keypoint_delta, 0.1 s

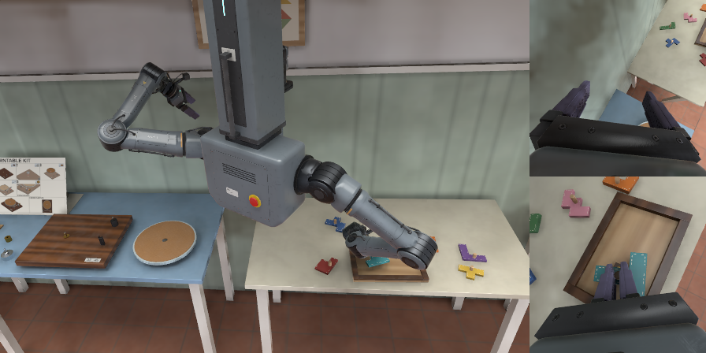R 385 1248 1286, 53 79 32, 52 0 -86, 13. L -355 733 1683, 51 77 39, 26 29 -92, 94. Base. Camera 1333, -3 55 83, 100 6 0

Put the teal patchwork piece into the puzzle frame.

R527499499520500470501500489 L500500500 B500500500
